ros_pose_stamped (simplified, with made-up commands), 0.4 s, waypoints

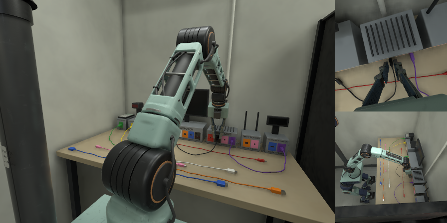R 679 -84 73, 30 -1 -95, -1 -100 1, 19. Base. Camera -218 -155 363, 91 37 -19, 38 -92 2
pose: {position: {x: 0.6788, y: -0.0840, z: 0.0726}, orientation: {x: 0.988, y: -0.002, z: 0.154, w: 0.004}}
gripper: {position: 0.0188}
base: {forward: 0.0000, left: 0.0000, turn_left: 0.000}

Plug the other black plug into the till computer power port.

pose: {position: {x: 0.6399, y: -0.0217, z: 0.1012}, orientation: {x: 0.985, y: 0.079, z: 0.155, w: -0.009}}
base: {forward: 0.0000, left: -0.0007, turn_left: 0.000}
